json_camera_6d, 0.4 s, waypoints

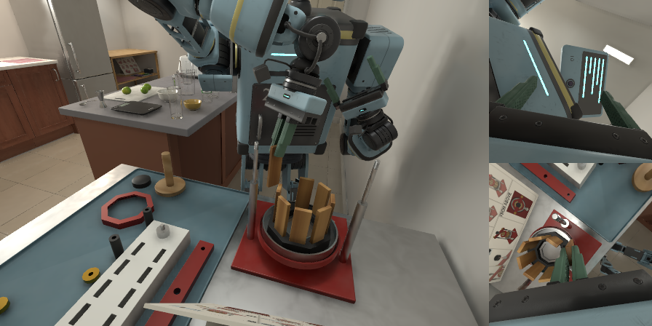R 68 -28 495, -27 90 35, -52 -45 73, 7. L 277 -243 642, -57 -77 -29, 65 -20 -73, 110. Base. Camera 1337, 3 -86 -50
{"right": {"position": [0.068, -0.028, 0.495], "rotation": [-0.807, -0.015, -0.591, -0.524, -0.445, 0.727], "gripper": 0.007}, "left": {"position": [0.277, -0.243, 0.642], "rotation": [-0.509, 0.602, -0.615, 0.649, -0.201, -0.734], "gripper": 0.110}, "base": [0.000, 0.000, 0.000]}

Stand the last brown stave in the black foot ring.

{"right": {"position": [0.097, 0.019, 0.504], "rotation": [-0.835, -0.029, -0.550, -0.479, -0.452, 0.752], "gripper": 0.000}, "left": {"position": [0.277, -0.242, 0.642], "rotation": [-0.509, 0.602, -0.615, 0.649, -0.202, -0.734], "gripper": 0.110}, "base": [0.000, 0.000, 0.000]}
